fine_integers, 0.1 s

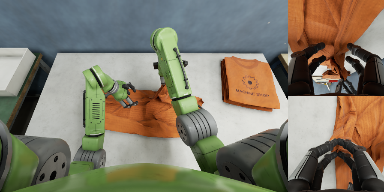R 475 -119 153, 0 -21 -98, -100 9 -2, 0, tips 18 -1 147, 18 8 148, -18 10 148, -18 -3 148. L 402 62 101, 12 -46 -88, 98 18 5, 50, tips 19 33 147, 18 -33 146, -18 -33 147, -18 33 147. Base. Head 0 63. Camera 95 0 724, 45 0 -89, 0 -100 0
47534,-11939,15263,20118,-22141,2259,0,1841,-102,14660,1842,767,14801,-1842,1029,14849,-1842,-338,14756,40197,6156,10120,17487,20713,-3864,4952,1865,3264,14670,1842,-3288,14649,-1842,-3295,14693,-1842,3297,14689,0,0,0,-7,11007

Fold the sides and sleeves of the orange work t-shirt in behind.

46775,-11581,14998,19849,-22488,2589,0,1859,3084,12278,1842,-3831,11031,-1842,-3776,11033,-1842,4216,10832,40199,6161,10121,17486,20712,-3863,4966,1865,3276,14669,1842,-3256,14651,-1842,-3330,14698,-1842,3324,14689,4,4,-1,-7,10999
